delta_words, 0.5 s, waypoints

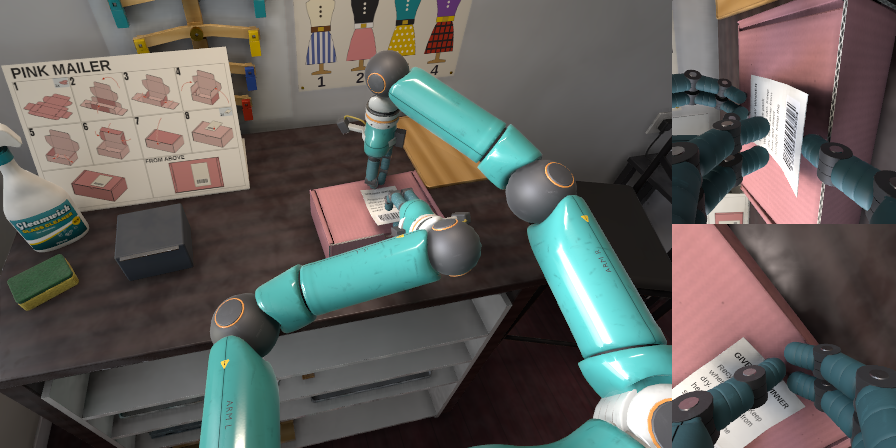R 88 573 622, 0 100 1, 32 -1 95, 0, tips 0 -8 144, 12 8 145, -12 9 146. L 121 559 512, -15 60 79, 16 80 -58, 21, tips 0 20 145, 12 -18 147, -12 -18 147. Base. Camera 662, 1 75 66, 100 -1 0

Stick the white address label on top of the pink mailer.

R right 2 up 3 away 1 tipaway 0 open 21t500488504i500512504m500508503 L down 1 away 2 tipaway 0 open 1t500499501i500500500m500500500 B501500500
